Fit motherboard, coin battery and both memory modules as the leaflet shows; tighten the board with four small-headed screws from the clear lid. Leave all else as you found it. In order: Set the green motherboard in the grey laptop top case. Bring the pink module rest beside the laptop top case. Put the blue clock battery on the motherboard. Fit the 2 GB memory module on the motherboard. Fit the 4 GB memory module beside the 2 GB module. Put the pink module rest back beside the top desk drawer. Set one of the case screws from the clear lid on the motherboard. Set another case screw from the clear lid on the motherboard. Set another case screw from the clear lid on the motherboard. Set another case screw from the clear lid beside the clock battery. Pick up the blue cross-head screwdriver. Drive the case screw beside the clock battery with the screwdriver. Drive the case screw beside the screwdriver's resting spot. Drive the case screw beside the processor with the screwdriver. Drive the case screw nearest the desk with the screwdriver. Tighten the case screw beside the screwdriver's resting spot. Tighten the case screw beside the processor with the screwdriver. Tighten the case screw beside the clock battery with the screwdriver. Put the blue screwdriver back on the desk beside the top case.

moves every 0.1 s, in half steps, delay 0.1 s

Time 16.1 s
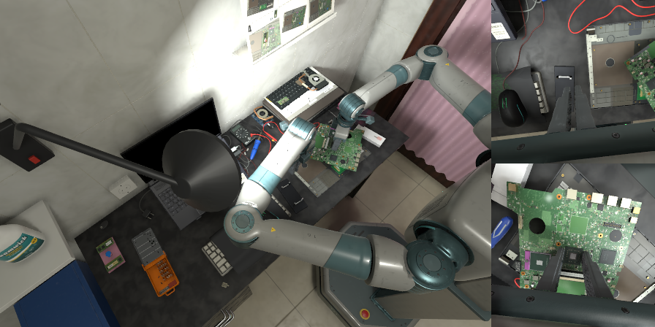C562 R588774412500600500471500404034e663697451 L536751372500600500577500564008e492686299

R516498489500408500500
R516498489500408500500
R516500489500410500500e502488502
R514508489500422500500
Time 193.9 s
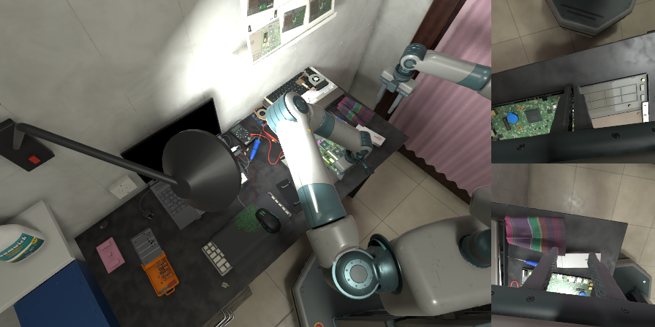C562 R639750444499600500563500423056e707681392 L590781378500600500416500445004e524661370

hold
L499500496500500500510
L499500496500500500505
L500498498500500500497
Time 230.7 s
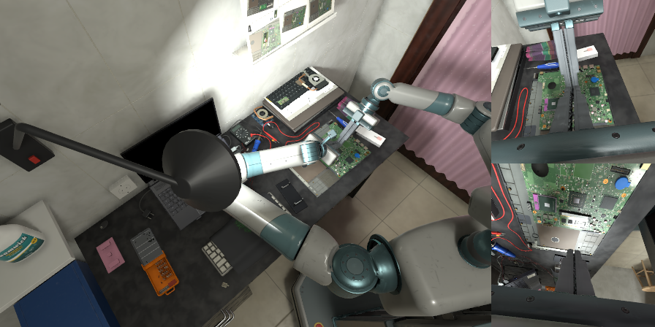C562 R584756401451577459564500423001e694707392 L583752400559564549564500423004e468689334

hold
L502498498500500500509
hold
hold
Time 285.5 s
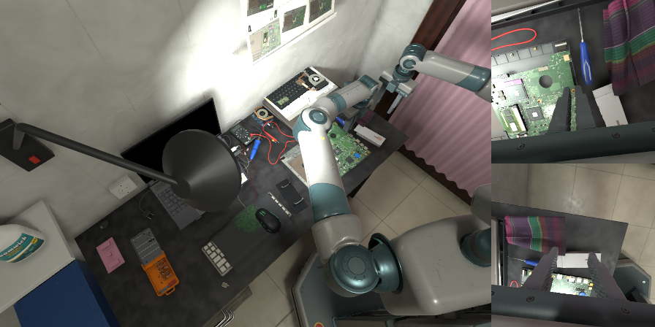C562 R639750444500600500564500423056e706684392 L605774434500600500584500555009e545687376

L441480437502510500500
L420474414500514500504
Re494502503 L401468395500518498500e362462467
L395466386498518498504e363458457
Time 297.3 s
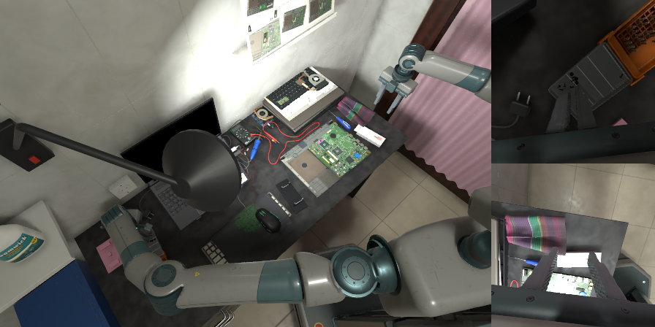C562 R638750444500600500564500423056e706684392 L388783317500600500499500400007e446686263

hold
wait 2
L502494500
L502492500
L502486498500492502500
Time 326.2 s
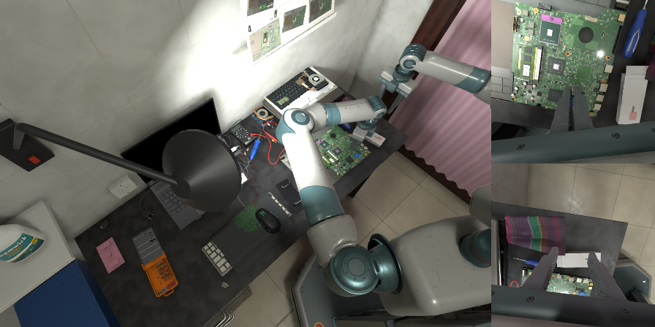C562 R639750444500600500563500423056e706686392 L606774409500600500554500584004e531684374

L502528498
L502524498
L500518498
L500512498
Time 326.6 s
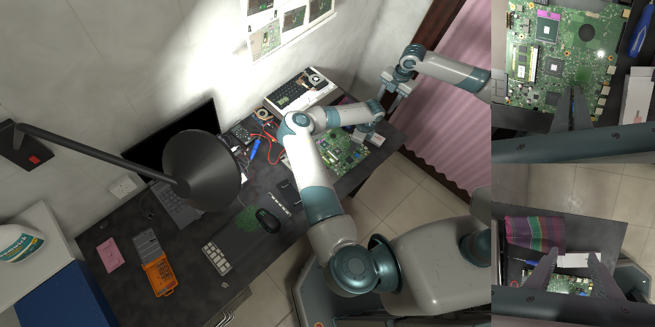C562 R639750444500600500563500423056e706686392 L606779409500600500554500584004e532687374

L500508498
L500504498
L500504498
hold
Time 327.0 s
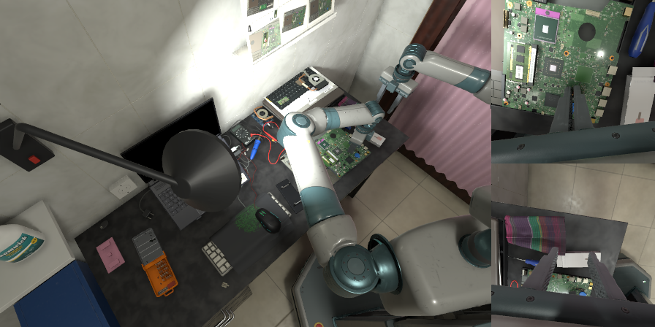C562 R639750444500600500563500423056e706686392 L606780409500600500554500584004e532689374

hold
L498498498
L498496498
L496494499
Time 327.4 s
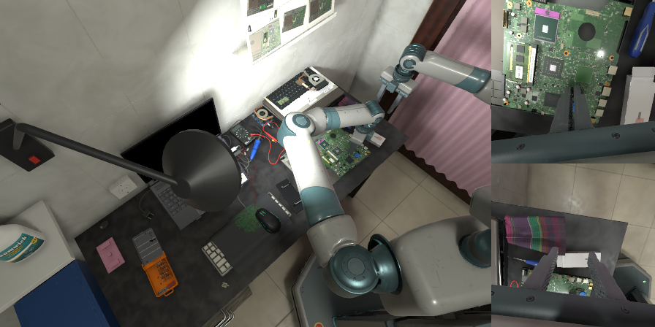C562 R639750444500600500563500423056e706686392 L606780409500600500554500584004e532689374

L496494499
L496496499
L498500498
L498502498
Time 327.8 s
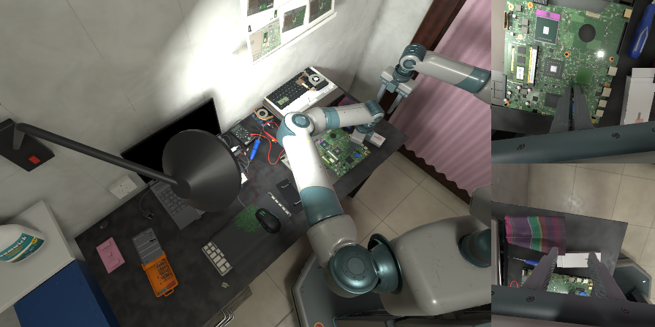C562 R639750444500600500563500423056e706686392 L606780409500600500554500584004e532688374

L500504498
hold
hold
hold
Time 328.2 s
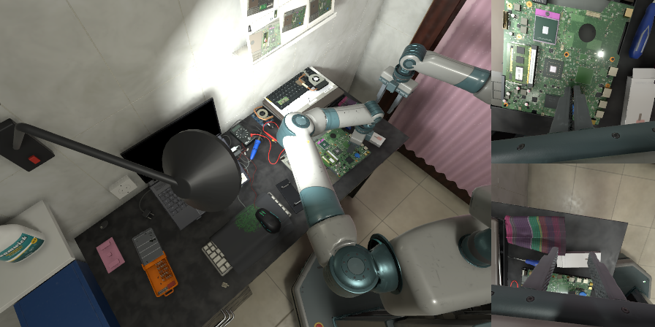C562 R639750444500600500563500423056e706686392 L606781409500600500554500584004e532689374

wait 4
L498500498
hold
L498502498
hold
hold
L500498498
L498496498
hold
hold
L499498496
L499500496
hold
L500502498
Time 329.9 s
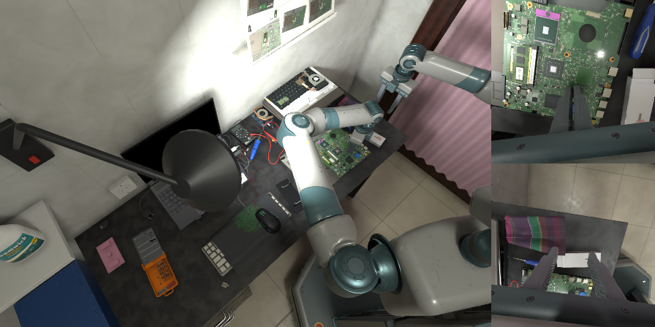C562 R639750444500600500563500423056e706686392 L606781409500600500554500584004e532689374

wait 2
L498498498
L498496498
hold
L500496498
L500498498
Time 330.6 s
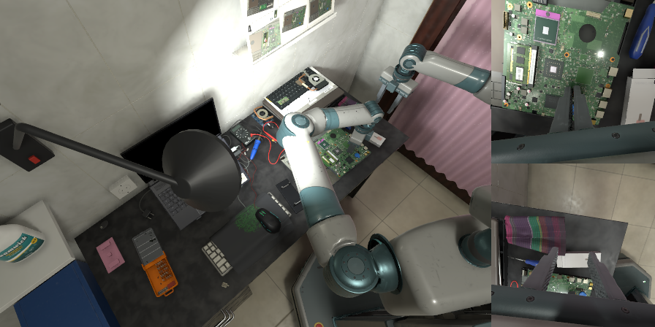C562 R639750444500600500563500423056e706686392 L606781409500600500554500584004e532689374

L500500498
hold
L500502498
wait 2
L498498498
L498496498
hold
L500496498
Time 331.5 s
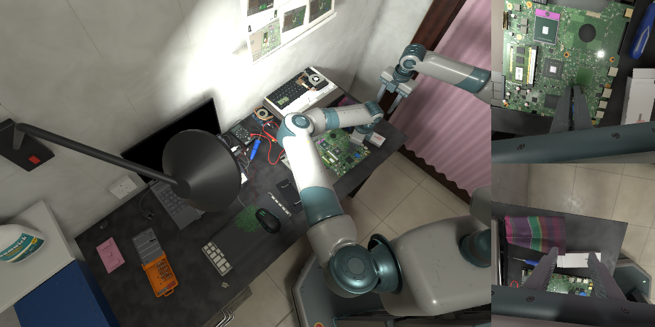C562 R639750444500600500563500423056e706686392 L606781409500600500554500584004e532689374

L500498498
L500500498
L500502498
hold
L500502498
hold
hold
L498500498
L500496498
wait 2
L500498498
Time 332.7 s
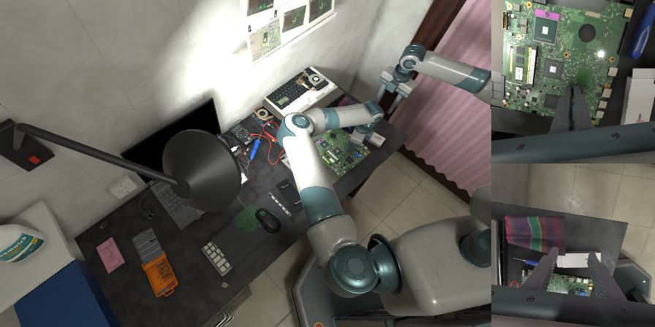C562 R639750444500600500563500423056e706686392 L606781409500600500554500584004e532689374

L500500498
hold
L498502498
hold
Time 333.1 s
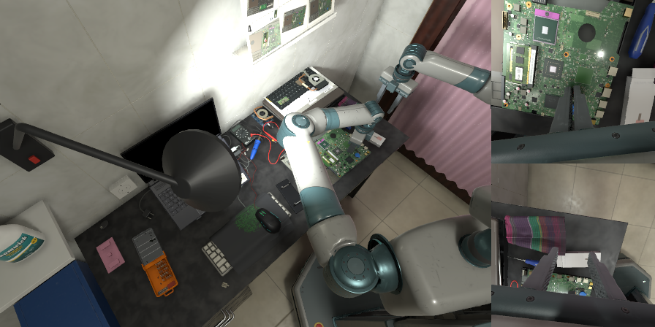C562 R639750444500600500563500423056e706686392 L606781409500600500554500584004e532689374

hold
L498500498
L498496498
hold
L499496496
L499498496
L499500496
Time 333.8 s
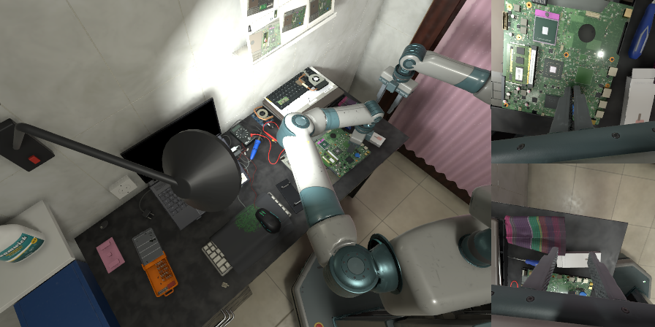C562 R639750444500600500563500423056e706686392 L606781409500600500554500584004e532689374

hold
L498502498
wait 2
L498498498
hold
L498496498
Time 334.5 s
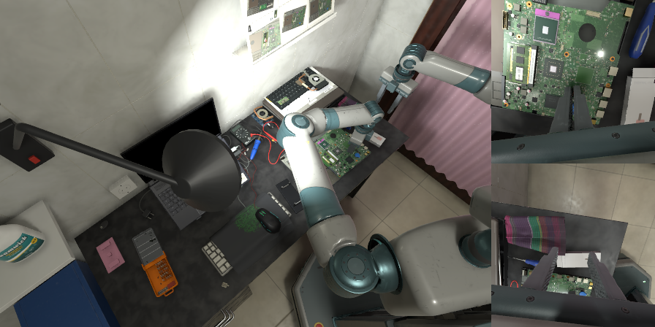C562 R639750444500600500563500423056e706686392 L606781409500600500554500584004e532690374

hold
L498498498
hold
L498502498
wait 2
L498498498
L497496496
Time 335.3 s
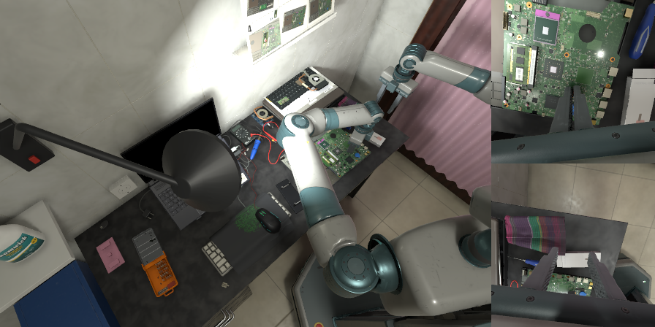C562 R639750444500600500563500423056e706686392 L606781409500600500554500584004e532690374

L499496496
hold
hold
L500500498
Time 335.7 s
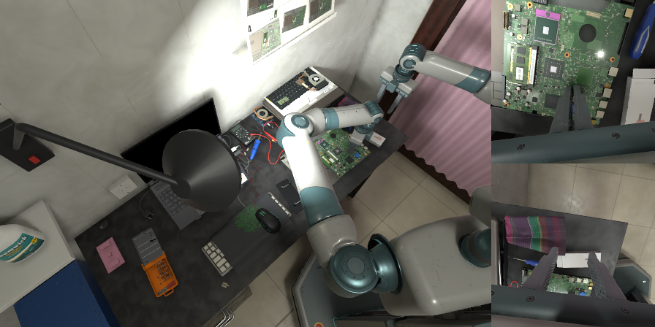C562 R639750444500600500563500423056e706686392 L606781409500600500554500584004e532689374

L500502498
hold
hold
hold
L500496498e504496501
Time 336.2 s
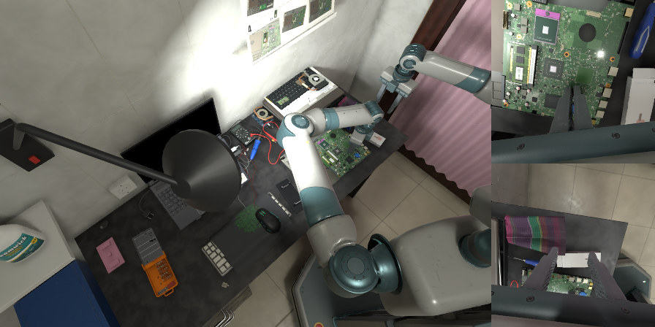C562 R639750444500600500563500423056e706686392 L606781409500600500554500584004e532690374

hold
hold
L497498496
L497500496
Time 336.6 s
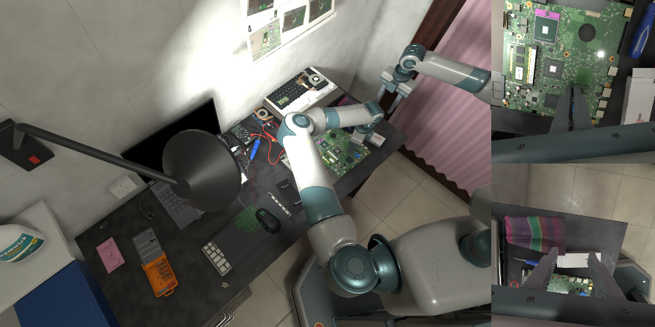C562 R639750444500600500563500423056e706686392 L606781409500600500554500584004e532689374

hold
L500502498
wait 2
L500498498
L500496498
hold
L498496498
L498498498
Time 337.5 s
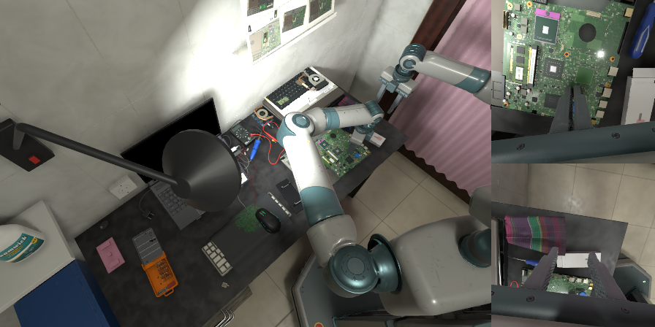C562 R639750444500600500563500423056e706686392 L606781409500600500554500584004e532689374

L498500498
L498502498
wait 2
L498498498
L498496498
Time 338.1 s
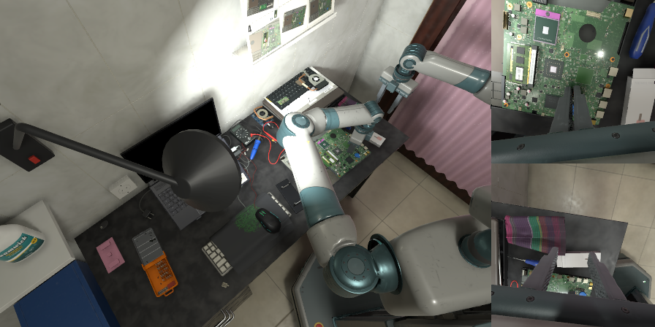C562 R639750444500600500563500423056e706686392 L606781409500600500554500584004e532689374

L500496498
hold
L502498498
L500500498
hold
L498502498
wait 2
L498498498
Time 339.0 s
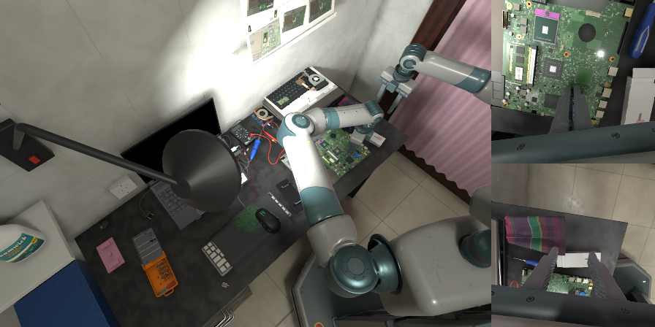C562 R639750444500600500563500423056e706686392 L606781409500600500554500584004e532689374

hold
L500496498
L499496496
L499498496
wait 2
L500502498
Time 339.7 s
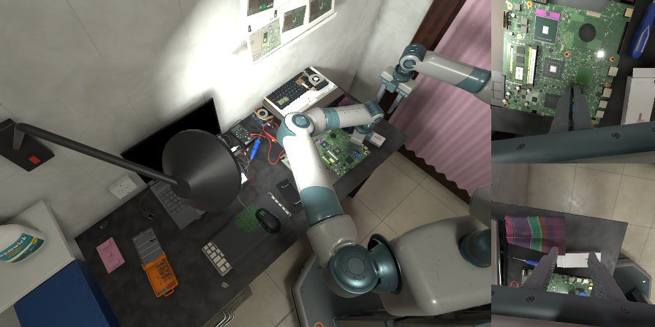C562 R639750444500600500563500423056e706686392 L606781409500600500554500584004e532689374

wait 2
L500498498
L500496498
hold
L498496500
L498498500
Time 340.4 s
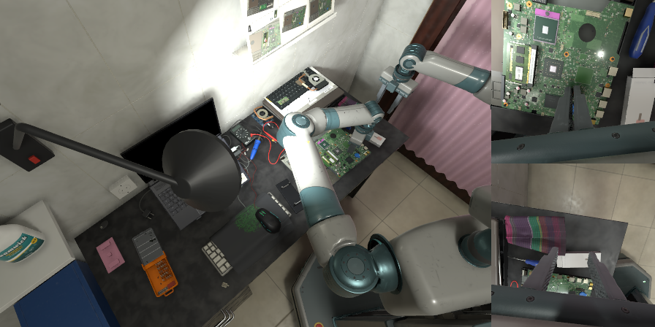C562 R639750444500600500563500423056e706686392 L606781409500600500554500584004e532689374

L498500498
hold
L500502498
hold
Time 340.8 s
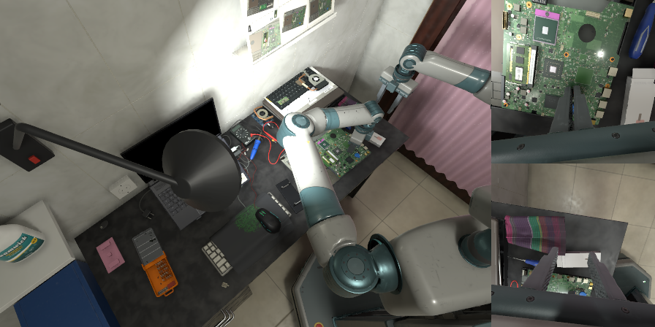C562 R639750444500600500563500423056e706686392 L606781409500600500554500584004e532689374

hold
L498498498
L498496498
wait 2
L497498496
L497500496
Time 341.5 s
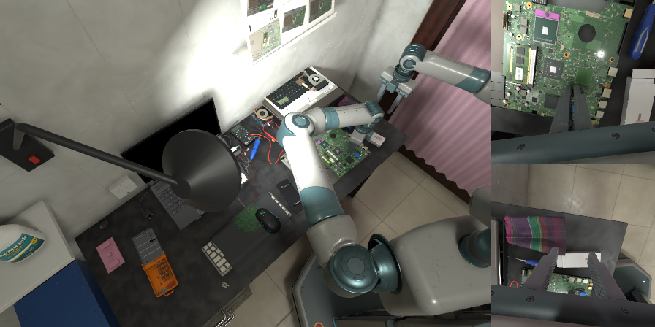C562 R639750444500600500563500423056e706686392 L606781409500600500554500584004e532689374

hold
L500502498
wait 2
L500498498
L500496498
hold
L499496496
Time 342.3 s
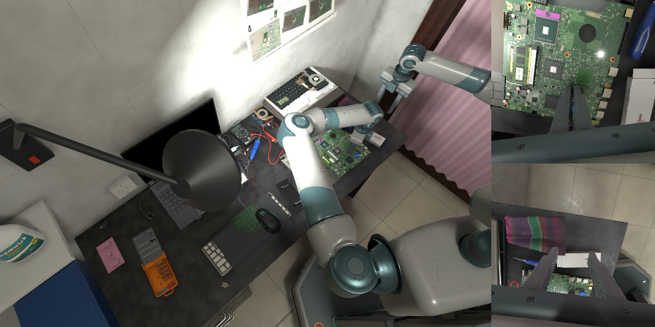C562 R639750444500600500563500423056e706686392 L606781409500600500554500584004e532689374

L499498496
L499500496
L500502498
L500502498
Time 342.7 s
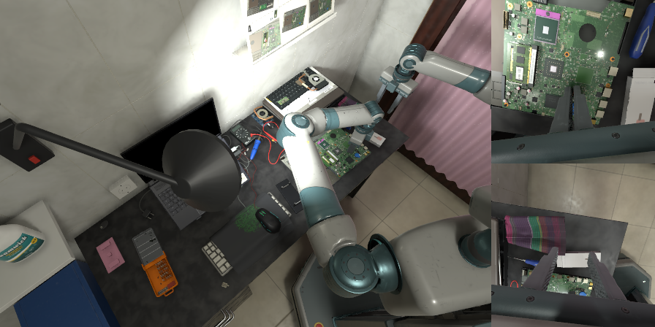C562 R639750444500600500563500423056e706686392 L606781409500600500554500584004e532689374

hold
hold
L500498498
L500496498
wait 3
L499500496
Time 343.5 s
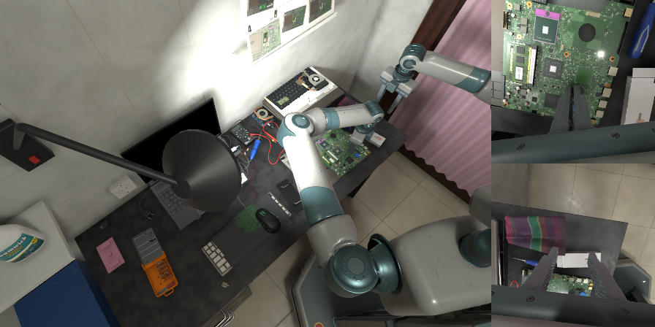C562 R639750444500600500563500423056e706686392 L606781409500600500554500584004e532689374

L500502498
hold
L500502498500500500504
hold
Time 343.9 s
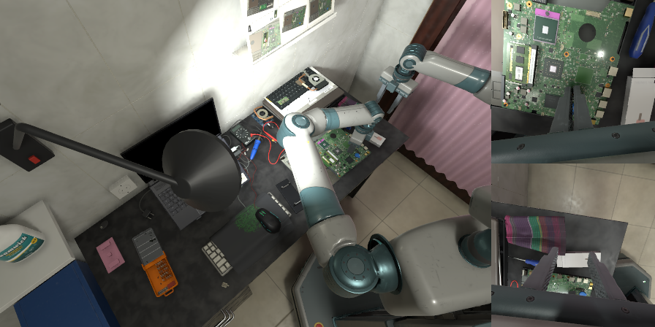C562 R639750444500600500563500423056e706686392 L606781409500600500554500584004e532689374

hold
hold
hold
L498498498
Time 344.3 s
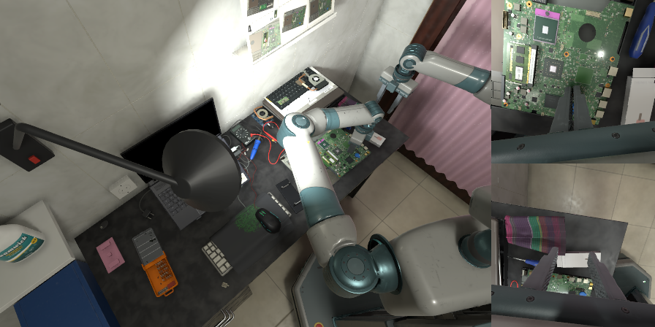C562 R639750444500600500563500423056e706686392 L606781409500600500554500584004e532689374

hold
L498496498
hold
L498498498
L498500498
L498502498
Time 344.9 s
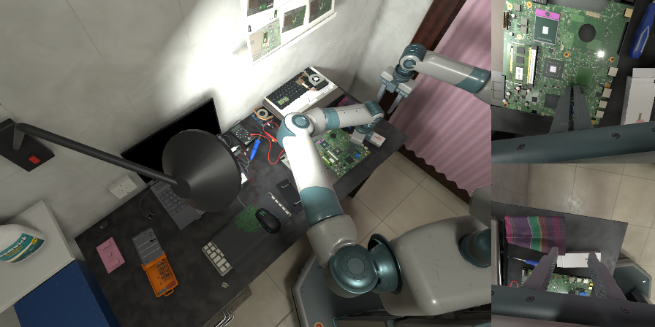C562 R639750444500600500563500423056e706686392 L606781409500600500554500584004e532689374

hold
hold
L498498498
L498496498
hold
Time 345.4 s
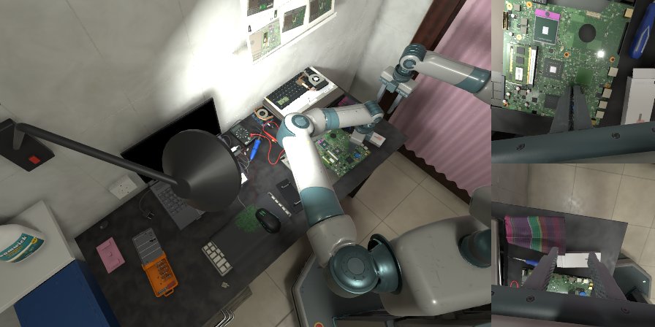C562 R639750444500600500563500423056e706686392 L606781409500600500554500584004e532690374

hold
hold
L500500498
L500502498
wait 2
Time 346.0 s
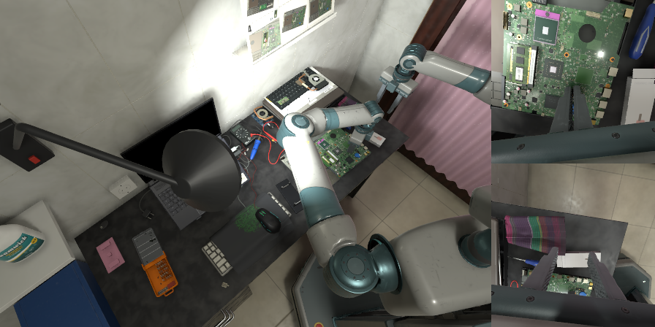C562 R639750444500600500563500423056e706686392 L606781409500600500554500584004e532690374

hold
L498496498
hold
L500496498
L500498498
L500500498
L500502498
hold
L500502498
hold
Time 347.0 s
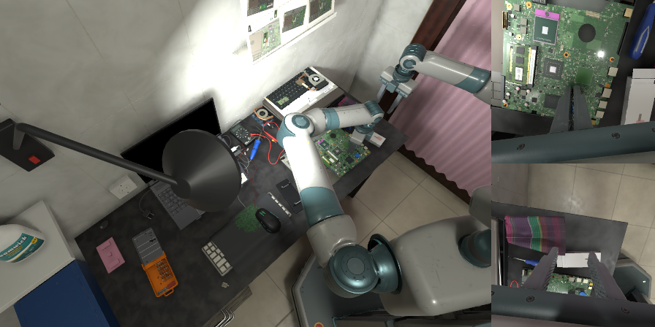C562 R639750444500600500563500423056e706686392 L606781409499600500554500584004e532690374

hold
L498500498
L498498498e500496500
L497496496
hold
L497498496
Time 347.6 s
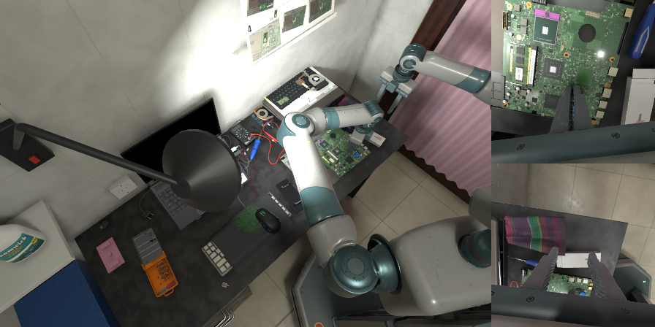C562 R639750444500600500563500423056e706686392 L606781409500600500554500584004e532689374

hold
L500502498
L500502498
L500502498
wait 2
L500500498
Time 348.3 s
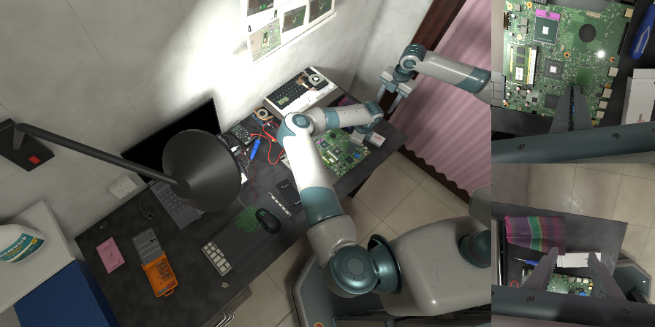C562 R639750444500600500563500423056e706686392 L606781409499600500554500584004e532689374

L500498498
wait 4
L497500496
hold
L498502498
hold
hold
L500498498
L500496498
hold
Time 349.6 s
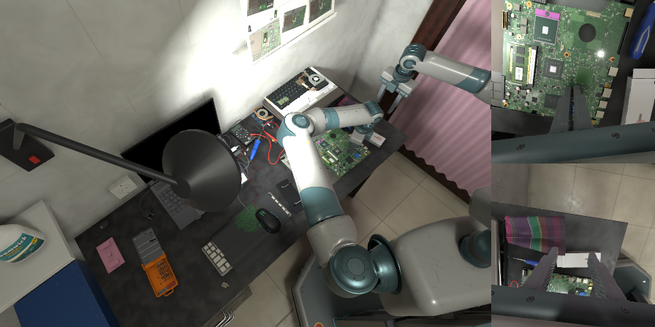C562 R639750444500600500563500423056e706686392 L606781409500600500554500584004e532689374

hold
L500498498
hold
L500502500
hold
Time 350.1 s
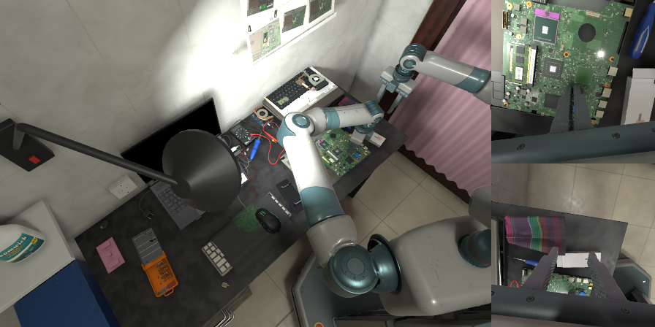C562 R639750444500600500563500423056e706686392 L606781409500600500554500584004e532689374

hold
hold
L498502498502488500490
L497502496502476500500
L497504496502468500500
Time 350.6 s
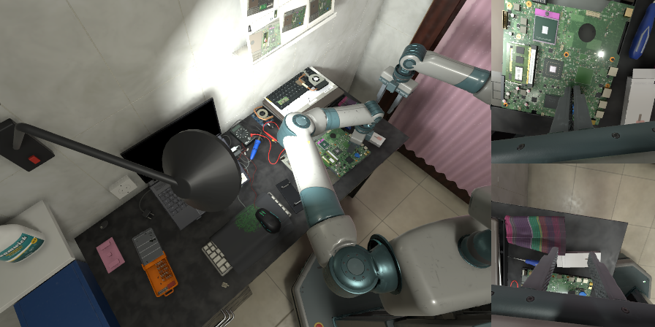C562 R639750444500600500563500423056e706686392 L606781409499600500553500585004e532689374

L497504496500470500500
L497504496500478500500
L498504498500492500500
L500504498500512500500
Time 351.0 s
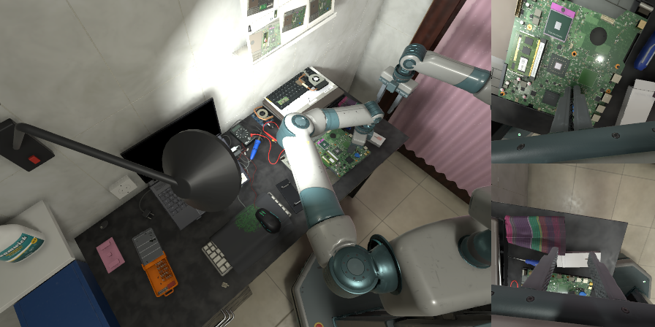C562 R639750444500600500563500423056e706686392 L606781409500600500537500593004e532690374

L500504500500528500500
L500504500500540500500e506502501
L500504500500542500500
L500504500500530500500
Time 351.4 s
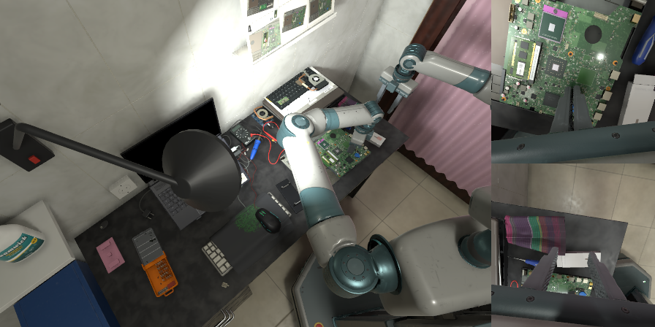C562 R639750444500600500563500423056e706686392 L606781409500600500549500587004e532690374

hold
L500502498
hold
L500500498
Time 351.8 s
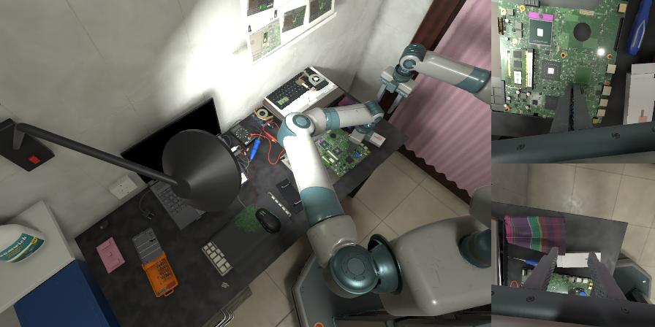C562 R639750444500600500563500423056e706686392 L606781409499600500560500580004e532689374

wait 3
L500498498
hold
hold
L498498498502500498509
hold
hold
L500498498500500500510
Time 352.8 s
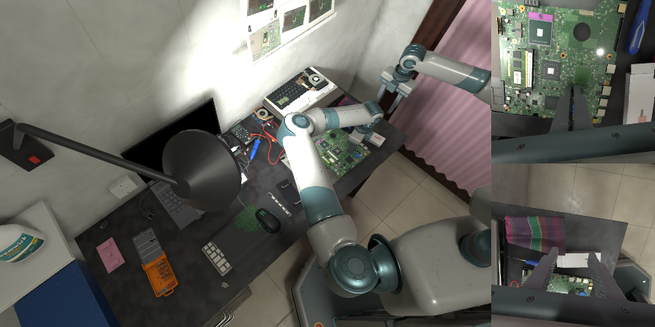C562 R639750444500600500563500423056e706686392 L606781410500600500560500580004e532689374

L500498498500500500505
L500498498500500500497
hold
hold
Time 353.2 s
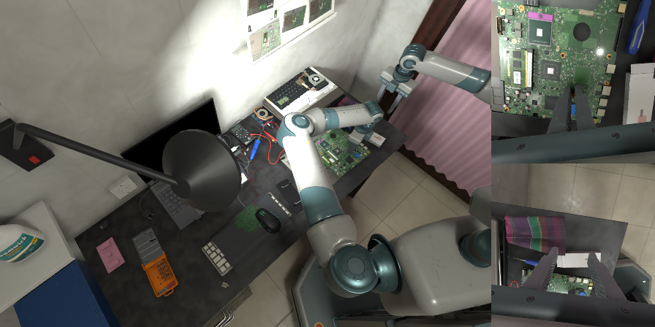C562 R639750444500600500563500423056e706686392 L606781410500600500560500580011e532689374

L498498498500500500497
hold
hold
L499498496500500500504
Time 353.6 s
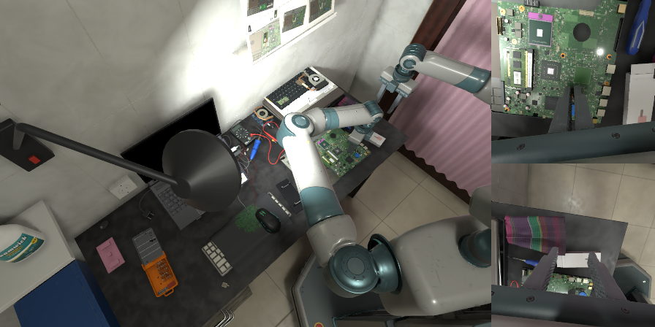C562 R639750444500600500563500423056e706686392 L606781410500600500560500580006e532689374

hold
hold
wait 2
L500494498
L500486498
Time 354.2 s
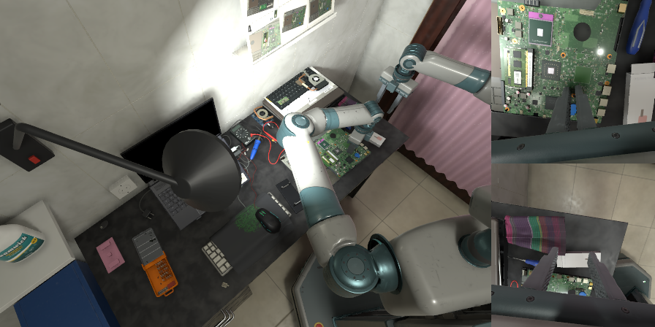C562 R639750444500600500563500423056e706686392 L606781409500600500560500580010e532689374

L498476498
L498470498
L498466498
L500470498
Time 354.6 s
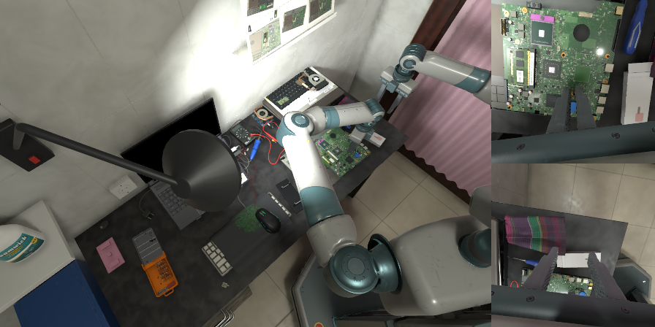C562 R639750444500600500563500423056e706686392 L606778410500600500560500580010e531687374

L498478498
L498488498
hold
hold
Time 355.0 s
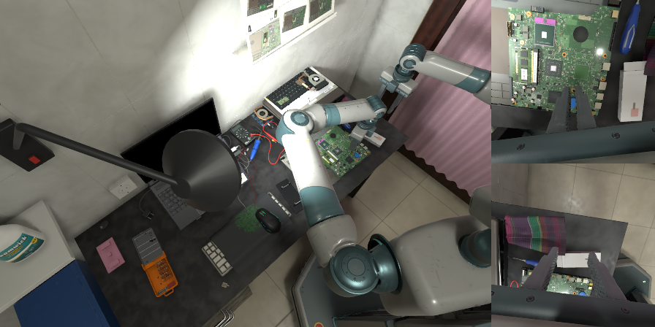C562 R639750444500600500563500423056e706686392 L606774410500600500560500580010e531685374

hold
L500504498500496500500
L500512498500492500500
L499522496500490500500e511512502
L499526496500490500500
